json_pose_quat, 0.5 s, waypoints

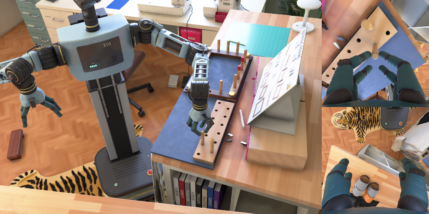R 401 -301 1218, 0 0 -100, 0 100 0, 112, tips 19 -66 131, 19 66 131, -19 66 131, -19 -66 131. L 559 293 1029, 1 0 -100, 4 -100 0, 15, tips 19 15 131, 19 -17 131, -19 -15 131, -19 16 131. Base. Camera 1402 -99 2049, -70 19 -69, 34 94 -9
{"right": {"position": [0.401, -0.301, 1.218], "rotation": [0.001, 0.000, -1.000, 0.000], "gripper": 0.112, "thumb": [0.019, -0.066, 0.131], "index": [0.019, 0.066, 0.131], "middle": [-0.019, 0.066, 0.131], "ring": [-0.019, -0.066, 0.131]}, "left": {"position": [0.559, 0.293, 1.029], "rotation": [0.001, 1.000, 0.018, 0.003], "gripper": 0.015, "thumb": [0.019, 0.015, 0.131], "index": [0.019, -0.017, 0.131], "middle": [-0.019, -0.015, 0.131], "ring": [-0.019, 0.016, 0.131]}, "base": [0.000, 0.000, 0.000]}

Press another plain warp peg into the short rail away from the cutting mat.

{"left": {"position": [0.558, 0.294, 1.046], "rotation": [-0.001, 1.000, 0.018, -0.001], "gripper": 0.000, "thumb": [0.018, -0.010, 0.118], "index": [0.019, 0.018, 0.111], "middle": [-0.019, 0.019, 0.111], "ring": [-0.019, -0.018, 0.111]}}
